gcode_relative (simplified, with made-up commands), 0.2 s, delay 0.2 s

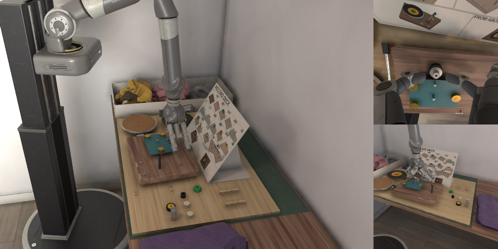R 501 -4 85, 1 -3 -100, 38 -93 3, 43, tips 0 -34 158, 30 125 157, 0 32 160, -30 123 158. Base. Camera 602 -1379 959, -3 87 -50, 100 5 3

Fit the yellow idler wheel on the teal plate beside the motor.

G91 G1 X0.6 Y-8.9 Z16.0 A0.0 B0.0 C-1.5 S40.9
M100 (middle) 0.0 -1.0 0.1
